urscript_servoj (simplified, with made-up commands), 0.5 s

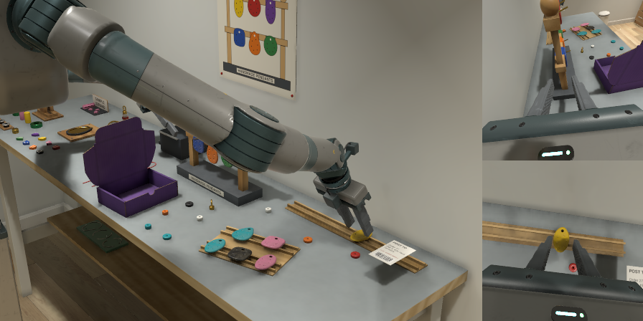R joints 49 55 -77 83 51 -40 -145, 691 -436 50, 50 6 -87, 10 -99 0, 48. L joints 25 48 -39 85 -66 62 -84, 565 230 127, 10 -86 -50, -99 -12 0, 42. Torso joints 875. Base. Camera -296 -1435 826, 50 77 -40, 83 -55 -2
right: servoj([0.8554, 0.9652, -1.3392, 1.4522, 0.8935, -0.7001, -2.5394])
right: rq_move(159)
left: servoj([0.4289, 0.8440, -0.6764, 1.4895, -1.1602, 1.0782, -1.4578])
left: rq_move(171)
set_torso([0.875])
set_base([0.000, 0.000, 0.0000])

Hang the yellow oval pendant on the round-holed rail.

right: servoj([0.8539, 0.9416, -1.3423, 1.4153, 0.8977, -0.6873, -2.5519])
